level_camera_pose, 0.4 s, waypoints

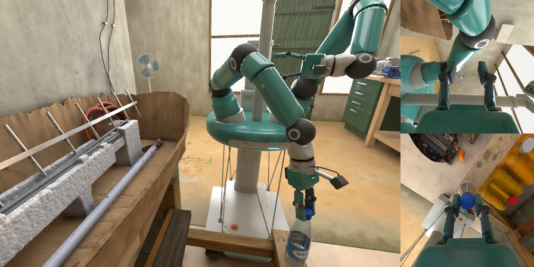R 295 411 419, 13 97 -22, -87 1 -49, 30. L 254 27 679, -92 -1 39, -1 -100 -3, 48. Camera 1117, 0 37 93, 100 1 0
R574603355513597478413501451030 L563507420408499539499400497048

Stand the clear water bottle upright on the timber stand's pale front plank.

R574605355513597478413501451016
